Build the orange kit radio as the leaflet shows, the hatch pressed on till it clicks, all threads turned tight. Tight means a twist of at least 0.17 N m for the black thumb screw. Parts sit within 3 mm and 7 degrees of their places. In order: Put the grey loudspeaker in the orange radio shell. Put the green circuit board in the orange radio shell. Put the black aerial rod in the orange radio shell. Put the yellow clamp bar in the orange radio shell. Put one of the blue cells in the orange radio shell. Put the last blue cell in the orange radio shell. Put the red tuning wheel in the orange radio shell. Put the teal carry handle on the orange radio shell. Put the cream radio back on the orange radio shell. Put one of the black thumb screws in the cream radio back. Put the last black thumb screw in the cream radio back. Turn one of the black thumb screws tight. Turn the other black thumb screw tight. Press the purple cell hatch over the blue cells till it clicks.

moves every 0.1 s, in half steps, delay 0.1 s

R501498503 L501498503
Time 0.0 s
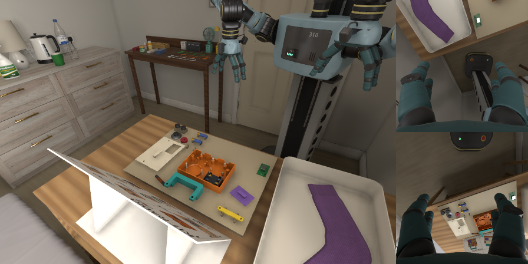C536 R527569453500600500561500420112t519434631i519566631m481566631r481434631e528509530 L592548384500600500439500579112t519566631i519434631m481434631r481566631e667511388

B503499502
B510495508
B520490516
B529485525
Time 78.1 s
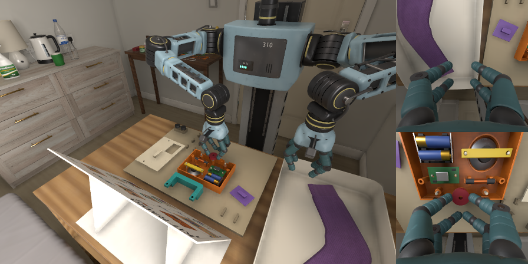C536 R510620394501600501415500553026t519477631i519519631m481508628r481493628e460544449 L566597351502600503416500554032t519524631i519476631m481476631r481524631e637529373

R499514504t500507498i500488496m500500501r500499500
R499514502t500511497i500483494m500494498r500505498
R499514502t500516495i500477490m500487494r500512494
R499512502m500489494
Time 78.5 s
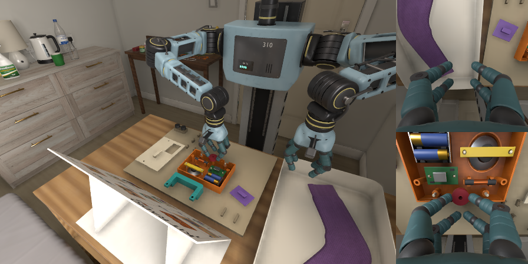C536 R509622394501600501415500553026t519476631i519519631m481509628r481492628e460545449 L566597351502600503416500554032t519524631i519476631m481476631r481524631e637529373

Rt500514496i500479491m500493497r500507497
Rt500512497i500481492m500496498r500505498
R499502502t500511497i500482493m500497498r500503498
Rt500510498i500483494m500498499r500503499
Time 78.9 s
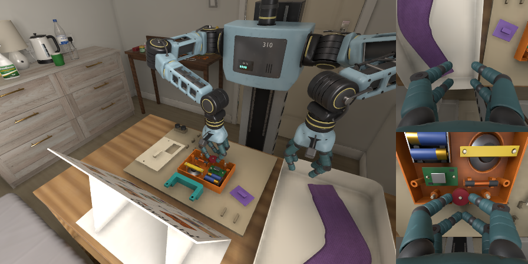C536 R509624394501600501415500553026t519477631i519519631m481506627r481494627e461546448 L566597351502600503416500554032t519524631i519476631m481476631r481524631e637529373

Ri500484494m500498499r500502499
hold
Rm500499499r500501499
Rt500505499i500492498m500499500r500501500
R501500503500502500500t500500499i500499500m500499500r500501500
Rt500498500i500502500m500502500r500498500
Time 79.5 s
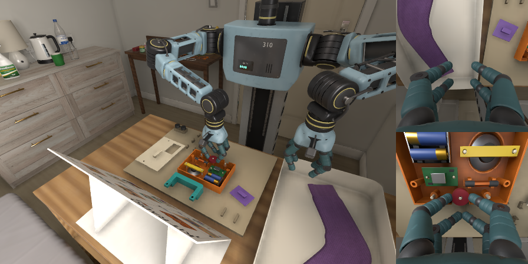C536 R509624394501600501415500553026t519476631i519519631m481507627r481493627e461546448 L566597351502600503416500554032t519524631i519476631m481476631r481524631e637529373

Rt500496500i500504500m500504500r500496500
R499492504t500494500i500507499m500513501r500487501
R499474504m500515503r500485503
R497464501500494500500t500501500i500504500m500513503r500487503
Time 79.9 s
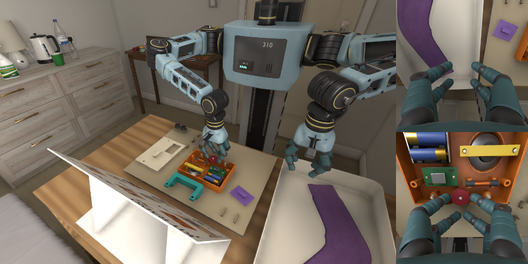C536 R509624394501600501416500554035t519472631i519523631m481512628r481489628e461546448 L566597351502600503416500554032t519524631i519476631m481476631r481524631e637529373

R493464495500488500500m500509502r500491502
R483474483500470500500
R469484467500446500500r500497501e507490494
R451492448500414500500r500498501
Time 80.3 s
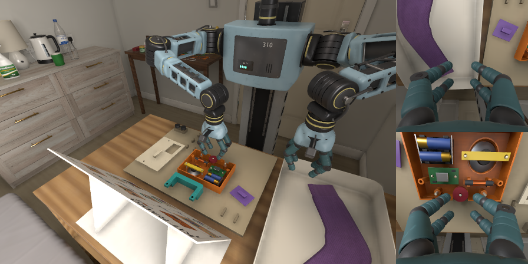C536 R508619393501600501413500549038t519473631i519527631m481525631r481476630e460544449 L566597351502600503416500554032t519524631i519476631m481476631r481524631e637529373

R435496429499386502500
R424498417497366501500m500501500r500499500
R417498407497356501500
R419498408498358499500
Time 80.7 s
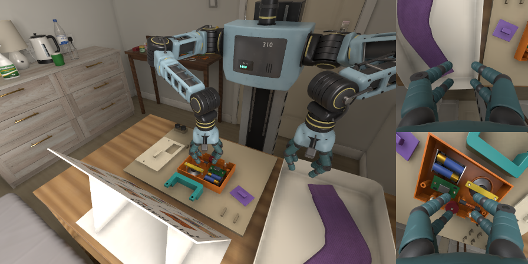C536 R500618383500600502400500497038t519473631i519527631m481526631r481474631e463544446 L566597351502600503416500554032t519524631i519476631m481476631r481524631e637528373

R426498413498366499500
R439500428498388499500
R456500447498416499500
R471500468497446501500
